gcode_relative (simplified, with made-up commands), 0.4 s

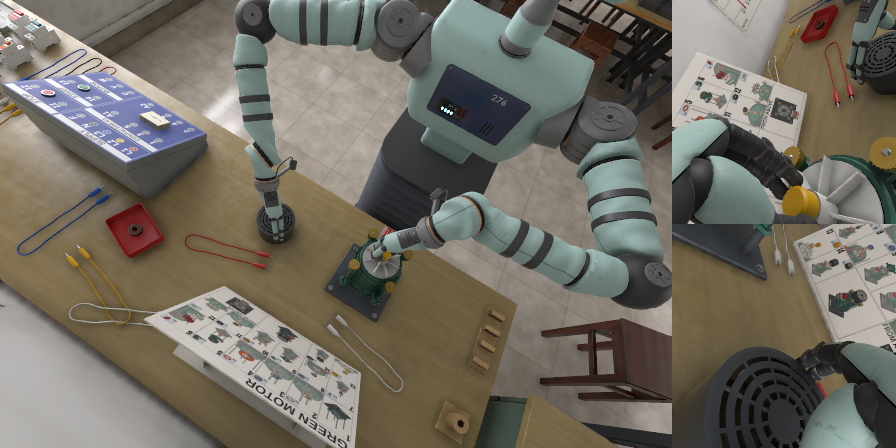R 423 -296 828, 0 0 -100, 71 71 0, 81, tips 13 -28 92, 18 102 96, 4 98 101. L 417 5 1007, 0 0 -100, -72 70 0, 21, tips 12 -21 105, 19 -55 106, 5 -56 105. Base. Camera 748 -42 1659, -44 -12 -89, -52 84 15

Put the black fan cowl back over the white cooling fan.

T1 M100 (thumb) 0.1 11.3 7.0
T1 M100 (index) 0.0 -11.1 5.2
T1 M100 (middle) 0.0 -3.5 -0.3
T2 G91 G1 X0.5 Y-0.1 Z14.1 A0.0 B0.0 C0.0 S50.5
T2 M100 (thumb) 1.0 11.4 -0.6
T2 M100 (index) 0.0 -12.7 -0.6
T2 M100 (middle) 1.0 -12.8 0.0
